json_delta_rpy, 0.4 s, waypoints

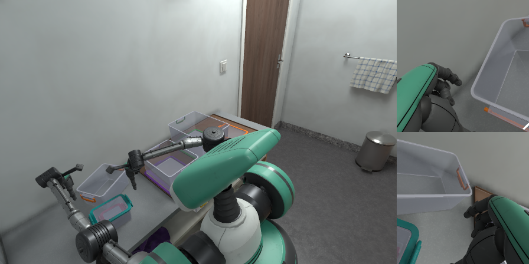R 617 26 139, 6 7 -100, 96 -26 4, 59, tips 14 -4 125, 15 97 126, 6 43 74, -10 40 66, -21 39 60. L 773 242 138, 3 -8 -100, -97 24 -5, 59, tips 15 4 125, 15 -97 125, 6 -44 74, -9 -40 66, -21 -39 60. Base. Camera -162 307 866, 61 -58 -54, -71 -70 -6

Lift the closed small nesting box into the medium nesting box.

{"right": {"position": {"x": -33.4, "y": 44.5, "z": -13.1}, "rotation": {"roll": 4.2, "pitch": 0.9, "yaw": 7.6}, "thumb": {"thumb_x": 0.1, "thumb_y": 0.1, "thumb_z": 0.0}, "index": {"index_x": 0.1, "index_y": -0.1, "index_z": 0.0}, "middle": {"middle_x": 0.0, "middle_y": 0.0, "middle_z": -0.3}, "ring": {"ring_x": 0.0, "ring_y": -0.1, "ring_z": -0.4}, "little": {"little_x": 0.2, "little_y": 0.0, "little_z": 0.1}}, "left": {"position": {"x": -159.5, "y": 9.2, "z": -16.6}, "rotation": {"roll": -4.4, "pitch": 3.7, "yaw": 6.6}, "thumb": {"thumb_x": 0.2, "thumb_y": -0.3, "thumb_z": 0.0}, "index": {"index_x": 0.1, "index_y": -0.2, "index_z": 0.0}, "middle": {"middle_x": -0.3, "middle_y": 0.0, "middle_z": -0.7}, "little": {"little_x": 0.6, "little_y": 0.0, "little_z": -0.7}}, "base": {"forward": -0.2, "left": 0.1, "turn_left": 0.0}}
